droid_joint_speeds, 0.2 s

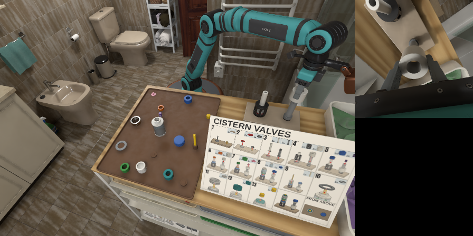R joints -24 21 62 0 97 -16, 787 323 182, 0 0 -100, -64 77 0, 49. Base. Camera 1304 -191 737, -67 2 -74, 15 98 -11

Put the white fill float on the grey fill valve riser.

[0.00, -0.01, 0.06, 0.00, -0.05, 0.00, 0.64, 0.000, 0.000, 0.00]
